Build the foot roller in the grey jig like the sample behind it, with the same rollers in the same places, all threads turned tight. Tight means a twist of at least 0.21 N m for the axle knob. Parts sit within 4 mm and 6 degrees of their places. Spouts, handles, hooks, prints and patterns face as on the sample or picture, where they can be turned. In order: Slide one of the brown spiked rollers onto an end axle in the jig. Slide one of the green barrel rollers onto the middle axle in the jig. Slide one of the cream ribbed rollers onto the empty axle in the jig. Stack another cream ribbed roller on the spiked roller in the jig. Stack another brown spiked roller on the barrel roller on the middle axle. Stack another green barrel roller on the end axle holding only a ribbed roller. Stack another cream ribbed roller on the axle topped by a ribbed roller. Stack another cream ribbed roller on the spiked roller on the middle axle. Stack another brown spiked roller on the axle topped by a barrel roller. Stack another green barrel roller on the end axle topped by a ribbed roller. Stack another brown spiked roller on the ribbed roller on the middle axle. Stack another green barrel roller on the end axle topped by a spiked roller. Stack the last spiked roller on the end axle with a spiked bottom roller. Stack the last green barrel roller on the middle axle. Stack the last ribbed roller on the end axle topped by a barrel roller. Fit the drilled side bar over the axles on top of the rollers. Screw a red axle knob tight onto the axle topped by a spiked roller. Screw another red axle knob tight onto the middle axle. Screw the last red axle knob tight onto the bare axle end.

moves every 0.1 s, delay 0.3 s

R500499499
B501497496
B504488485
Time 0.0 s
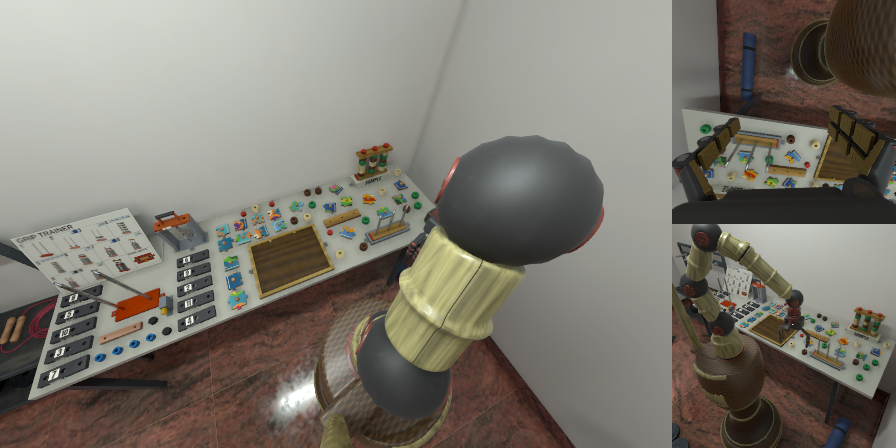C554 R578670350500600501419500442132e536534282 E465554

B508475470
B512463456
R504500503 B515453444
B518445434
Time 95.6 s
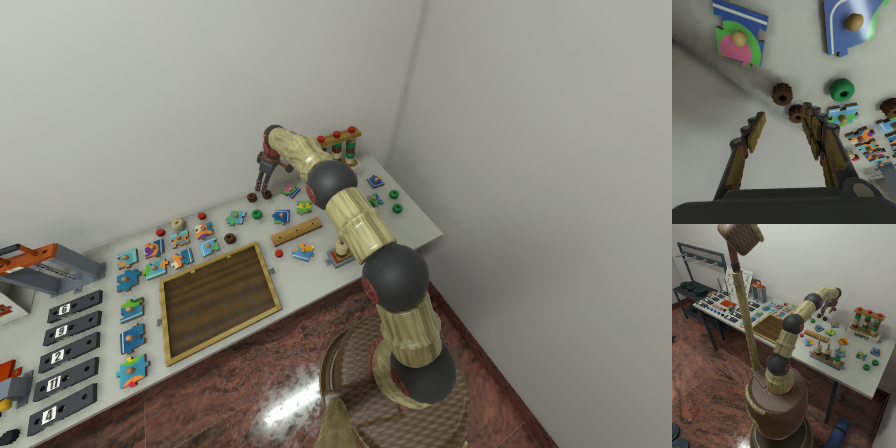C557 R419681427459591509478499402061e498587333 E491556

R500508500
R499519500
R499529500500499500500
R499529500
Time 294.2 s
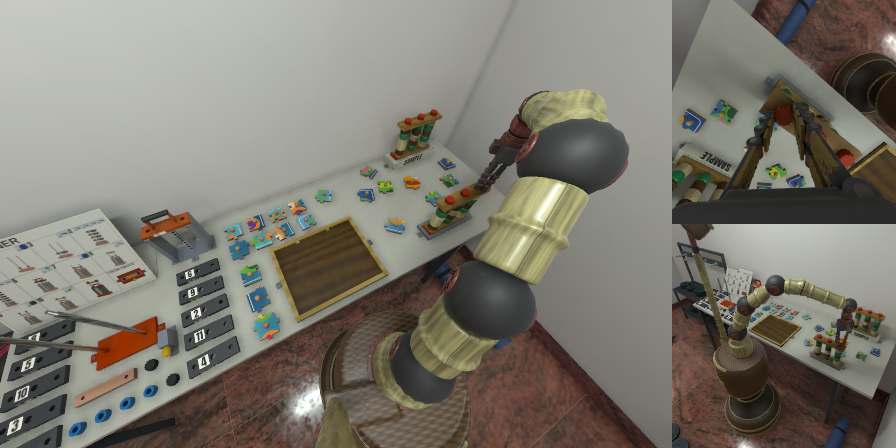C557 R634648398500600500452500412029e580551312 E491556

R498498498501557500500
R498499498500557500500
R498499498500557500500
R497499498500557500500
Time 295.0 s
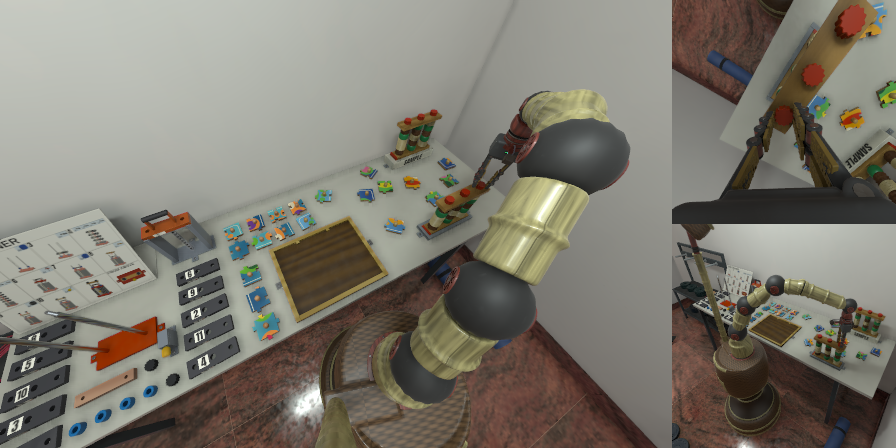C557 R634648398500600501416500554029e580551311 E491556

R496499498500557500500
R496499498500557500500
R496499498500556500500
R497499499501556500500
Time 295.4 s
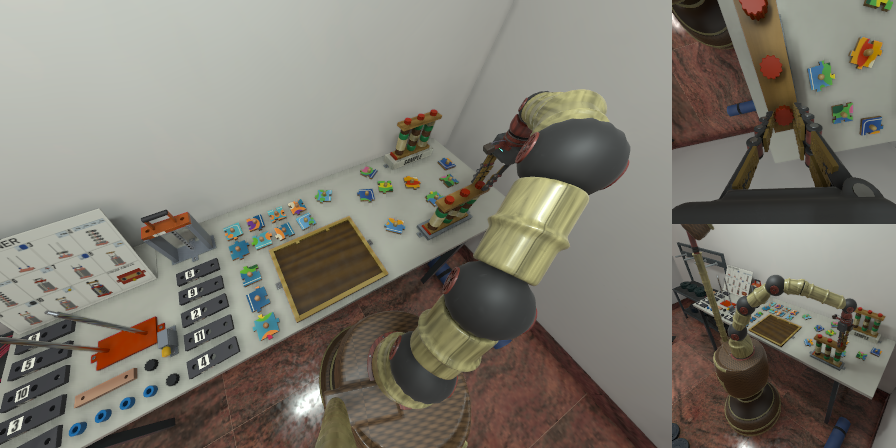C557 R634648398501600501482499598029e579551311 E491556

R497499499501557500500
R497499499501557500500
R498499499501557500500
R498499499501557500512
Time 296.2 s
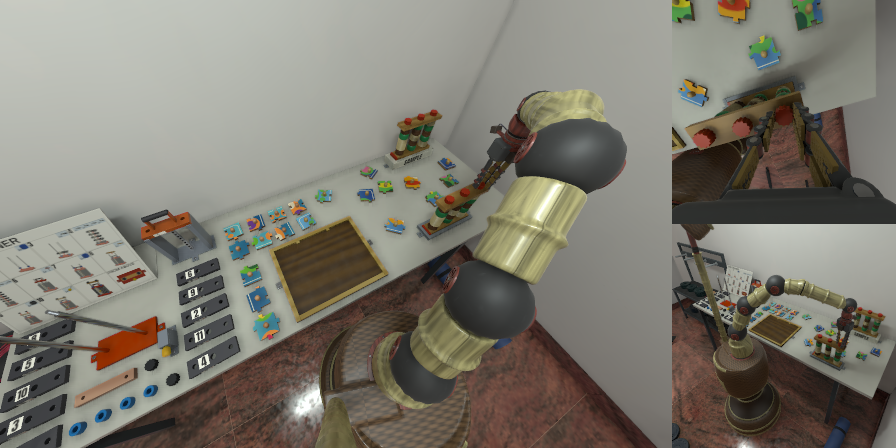C557 R634648398501600500599499511029e580552312 E491556

R500498499501477500500
R499497499500455500500
R499498498500445500500
R499498499500444500500
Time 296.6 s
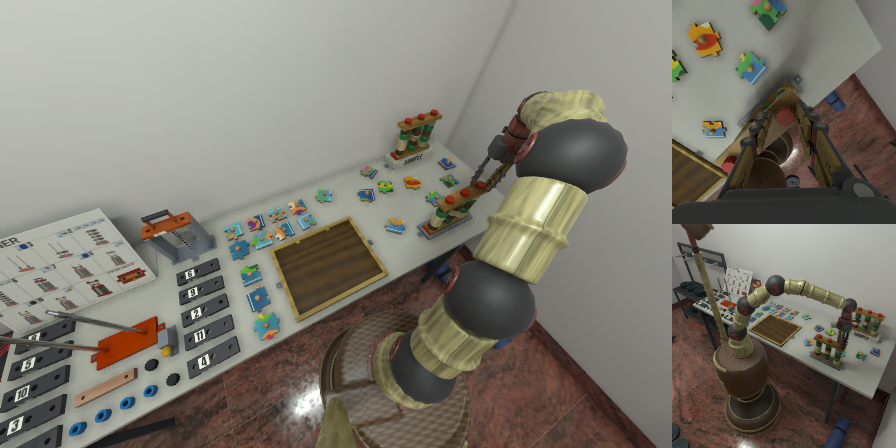C557 R634649398500600500598500478042e580552312 E491556

R499498499500444500500
R499498499500443500500
R499498499500443500500
R500498498500443500500
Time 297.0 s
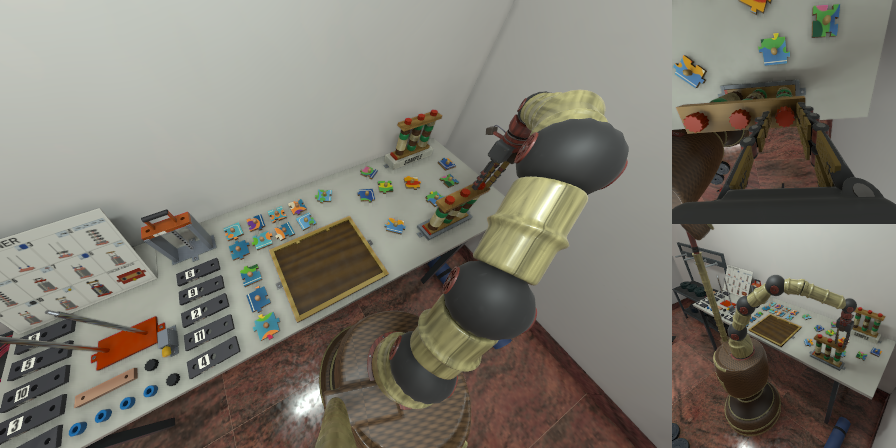C557 R634649398501600500585499552042e580551312 E491556

R500497499500443500500
R499498499500444500500
R499498499500444500500
R499498498500443500500
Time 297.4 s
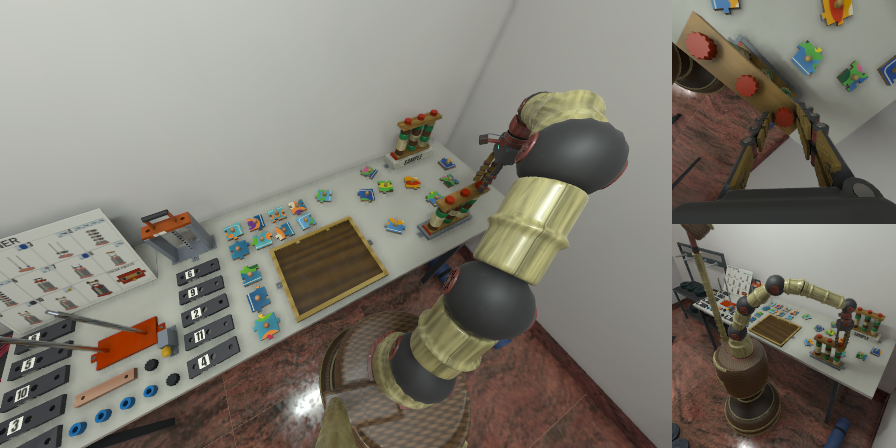C557 R634648398501600501520499598042e580551312 E491556

R499498498500443499500
R499498499500444499500
R499498499500444500500
R499498499500443500500
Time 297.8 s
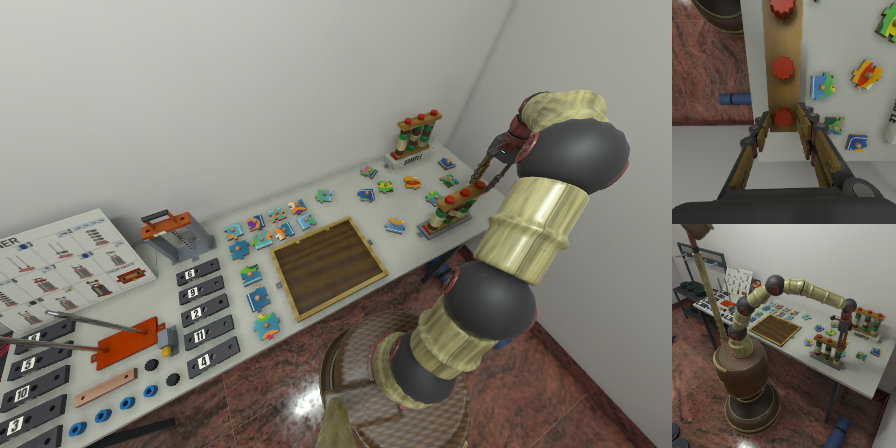C557 R634648398500600501442499582042e580551311 E491556

R499498499499443500500
R499498499499443500500
R499498499500444500500
R499498499500444500500
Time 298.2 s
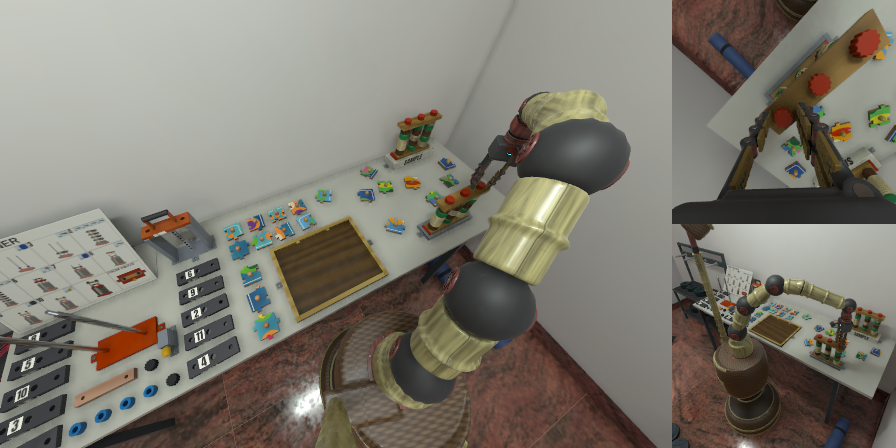C557 R634648398500600501401500514042e580551311 E491556

R499497498500443500500
R499498499500443500500
R500498499500444500500
R500498499500444500500
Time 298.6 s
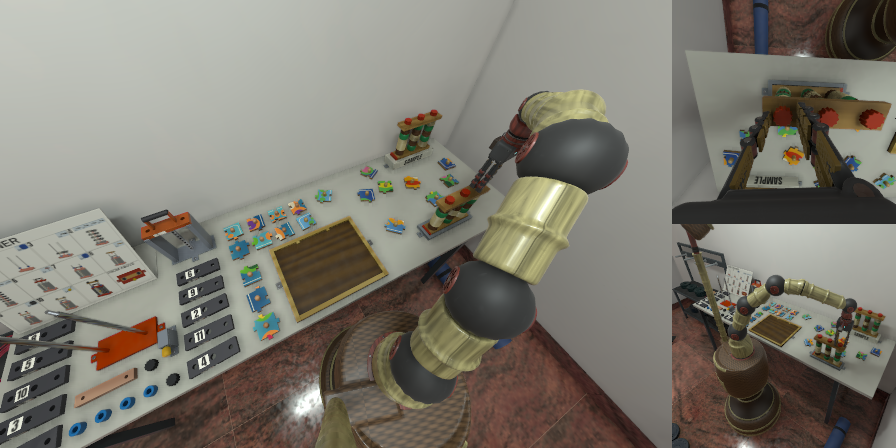C557 R634648398500600500422500438042e580551312 E491556

R499498499500443500500
R499498498500443500482
R499498498500443500500
R499498499500447500500
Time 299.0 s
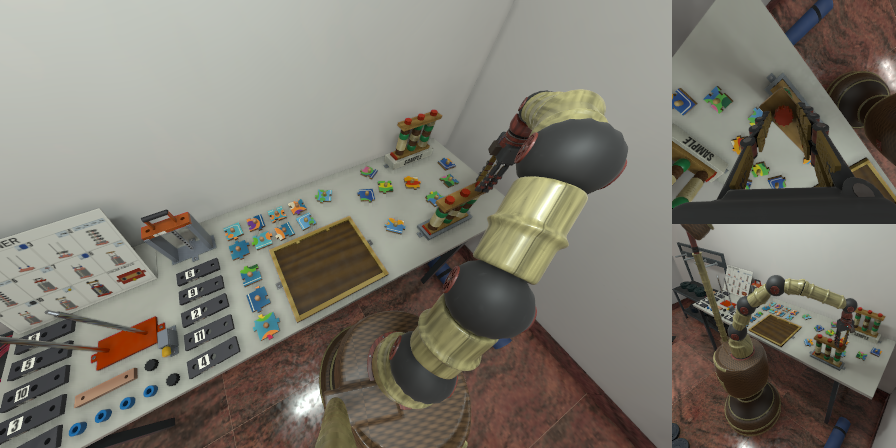C557 R634648398500600500492500400042e580552312 E491556

R499498499500466500500
hold
hold
hold
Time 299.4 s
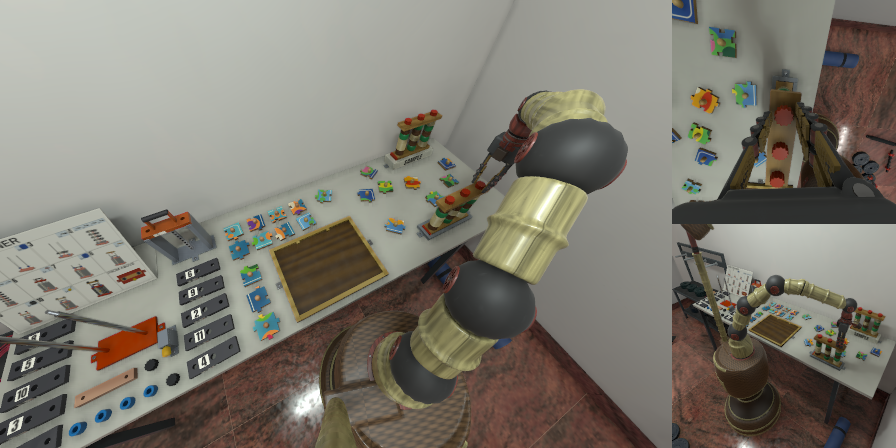C557 R634648398500600500564500423035e580551312 E491556

hold
R499498499501500500490
hold
hold
R499498499500523500500
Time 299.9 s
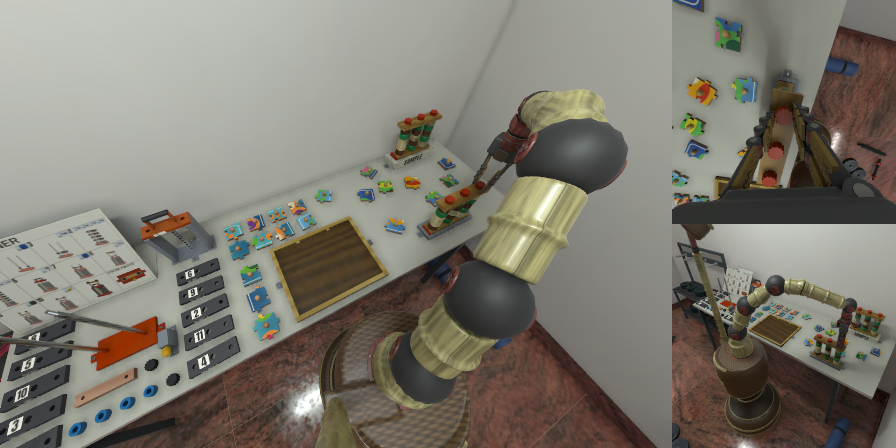C557 R634648398500600500567500426030e580551312 E491556

R499498499501545500500
R499498499501556500500
R499498499501557500500
R499498499501557500500
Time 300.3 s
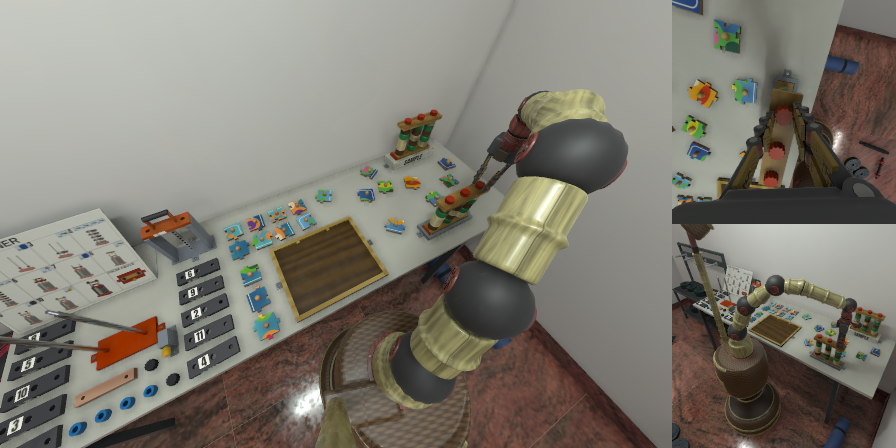C557 R634648398500600500558500419030e580551312 E491556

R499498498501557500500
R499498498501557500500
R499498498501557500500
R498498499501557499500
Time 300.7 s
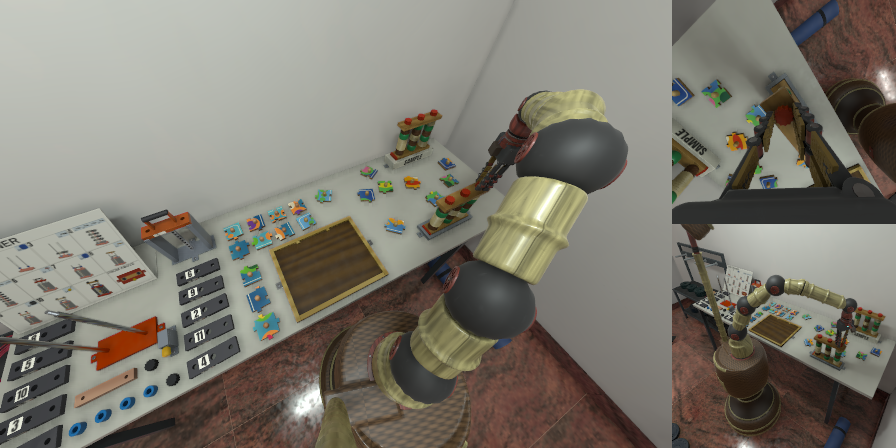C557 R634648398500600500481500402030e580551312 E491556

R498498498501557499500
R498498498501556499500
R498499498501556499500
R498499498501557499500
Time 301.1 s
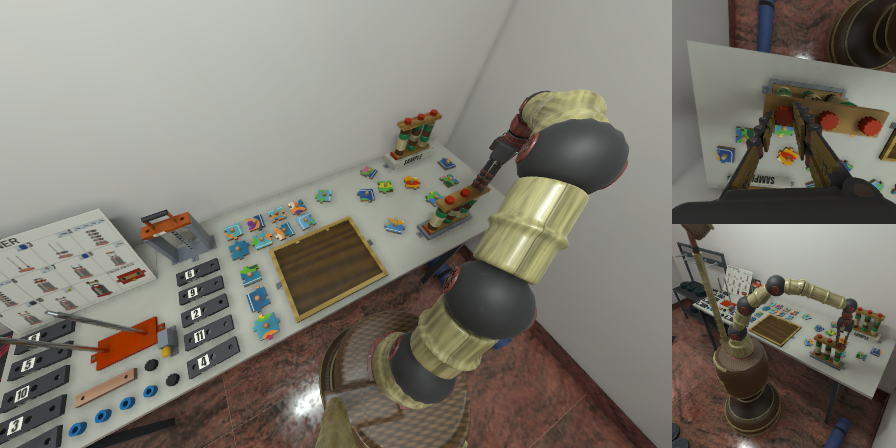C557 R634648398500600500415500447030e580552312 E491556

R498499498500557499500
R498499498500557500500
R497499498500557500500
R497498498500557500500
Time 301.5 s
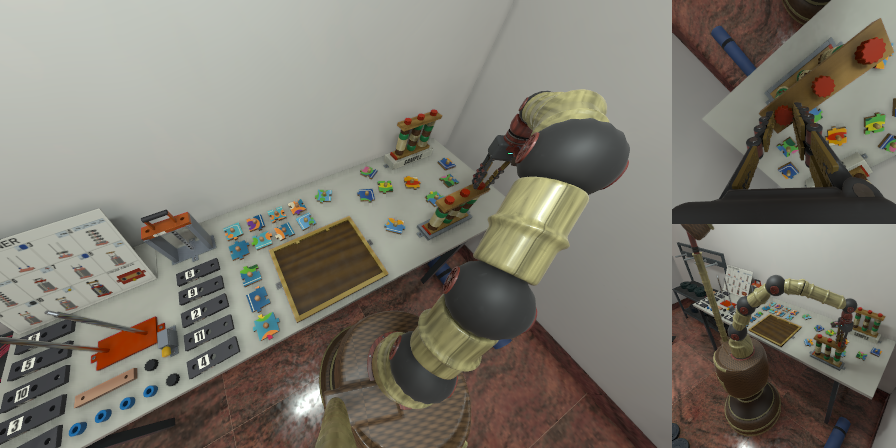C557 R634648398500600501403500525030e580551311 E491556

R496498498500557500500
R497498498500557500500
R497499498500557500500
R497499499500557500500
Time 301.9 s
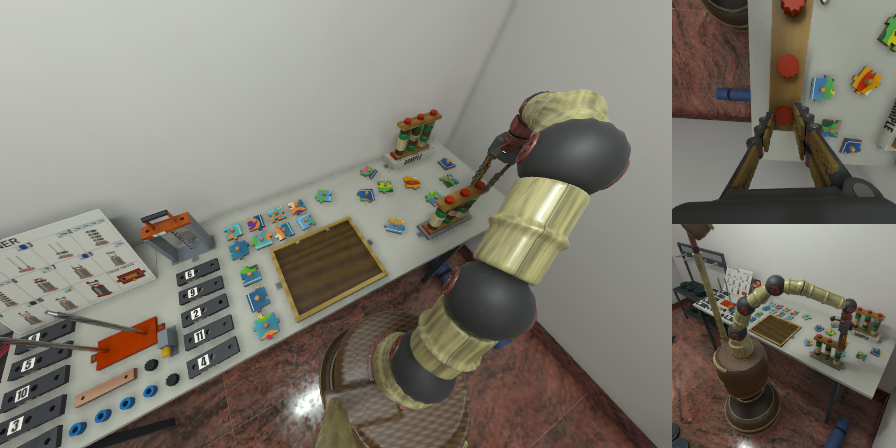C557 R634648398500600501453499588030e579551311 E491556

R497498499500557500500
R497498499500556500500
R497498498501556500500
R498498498501557500500
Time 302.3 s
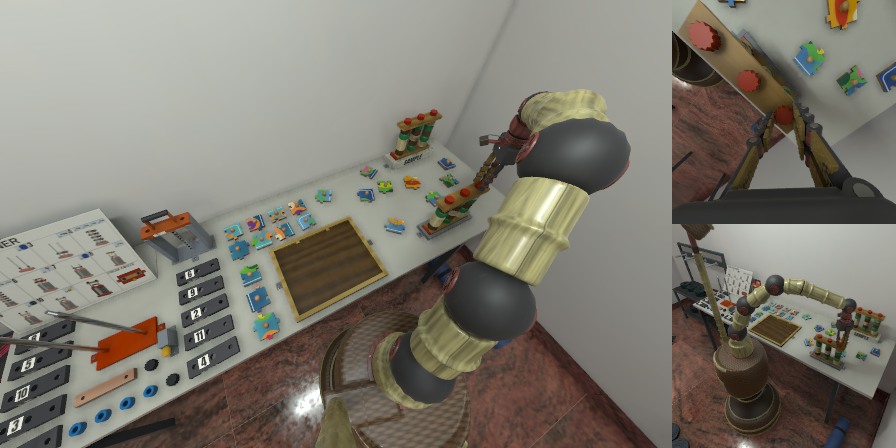C557 R634648398501600501532499595030e579551311 E491556

R498498499501557500512
R498498499501557500500
R498498499501553500500
R498498499501532500500
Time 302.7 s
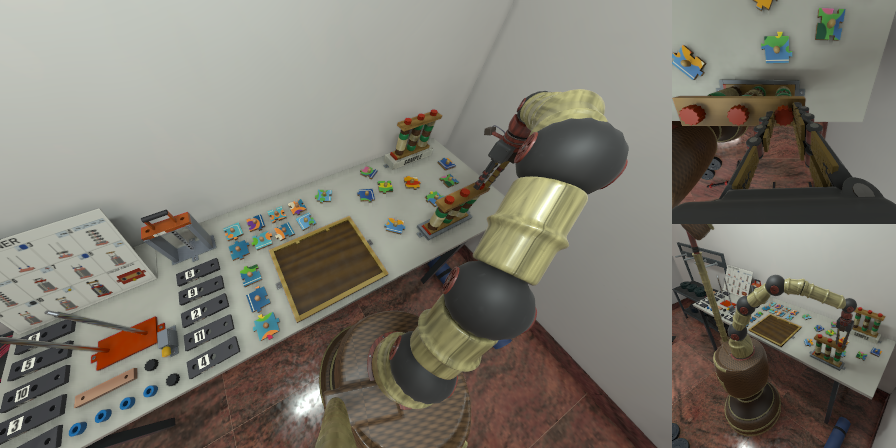C557 R634648398501600500591499541030e579551312 E491556

R498498499501507500500
R499498499500477500500
R500498499500455500500
R500498499500445500500
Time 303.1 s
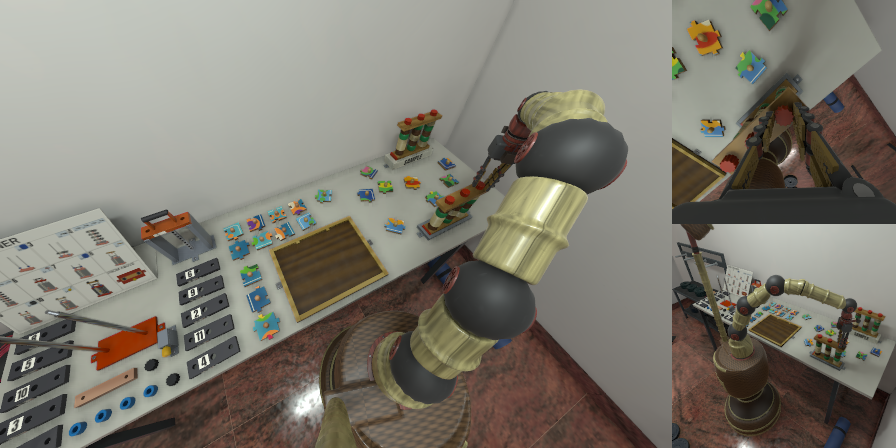C557 R634648398501600500597499474032e580551312 E491556

R499498499500444500500
R499498499500444500500
R499498499500443500500
R499498498500443500500
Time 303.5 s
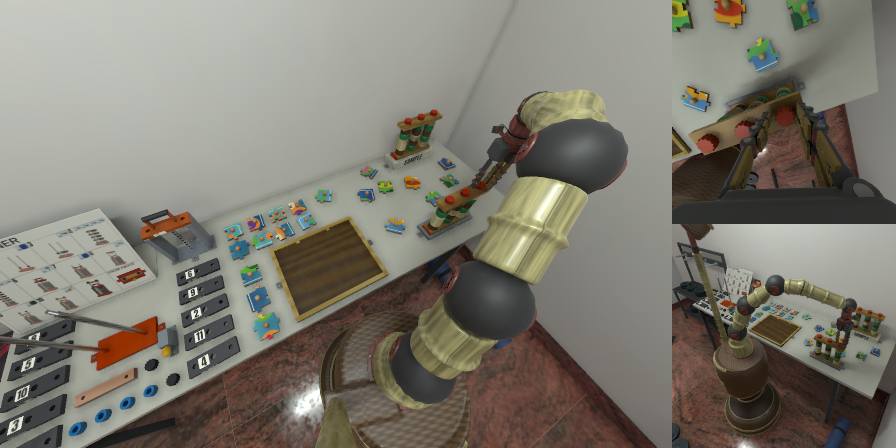C557 R634649398501600500597499525042e580551312 E491556

R499498498500443500500
R499498499500444500500
R499498499500444500500
R499498499500443500500
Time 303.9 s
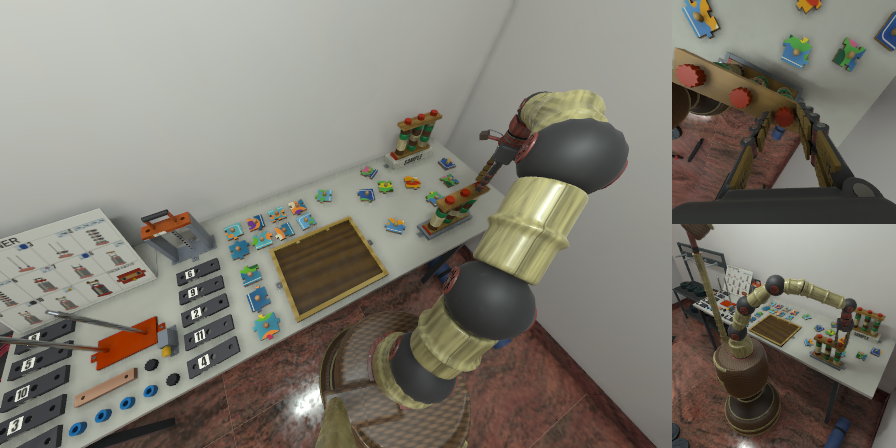C557 R634648398501600501548499588042e580551312 E491556

R500498499500443500500
R500498499500443499500
R499498499500444499500
R498497498500444500500
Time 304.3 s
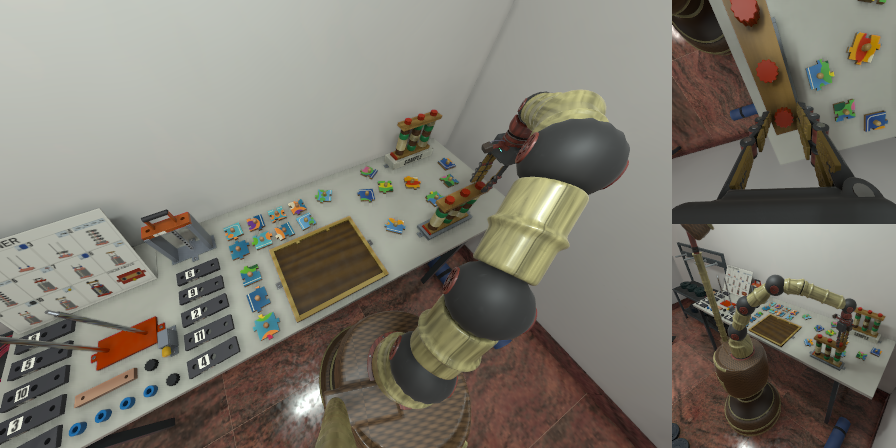C557 R634648398500600501469499595042e580551311 E491556

R499497499499443500500
R500498499500443500500
R499499499500444500500
R499498498500444500500
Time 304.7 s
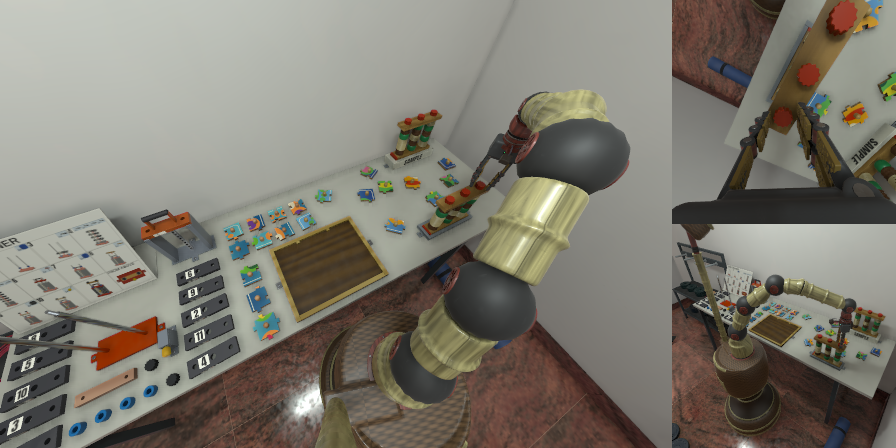C557 R634648398500600501410500543042e580551311 E491556

R499497499500443499500
R499498499500443499500
R499498499500443500500
R499498499499444500500
